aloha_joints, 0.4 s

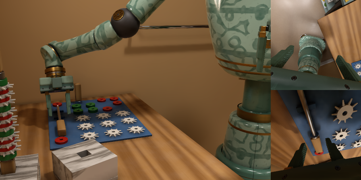R joints 30 32 106 45 126 109 13, 215 -647 59, 34 26 -91, -58 81 1, 50. L joints 94 12 -109 106 111 -86 119, 349 4 282, 0 0 -100, -1 -100 0, 110. Torso joints 499. Base. Camera 977 -145 393, -92 -28 -28, -29 96 1
[1.632, 0.208, -1.894, 1.856, 1.943, -1.496, 2.079, 1.00, 0.528, 0.562, 1.853, 0.783, 2.195, 1.895, 0.227, 0.45, 0.499, 0.000, 0.000, 0.000]

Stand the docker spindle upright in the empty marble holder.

[1.632, 0.208, -1.895, 1.856, 1.943, -1.496, 2.079, 1.00, 0.508, 0.603, 1.923, 0.576, 2.255, 1.662, 0.355, 0.45, 0.499, 0.000, 0.000, 0.000]
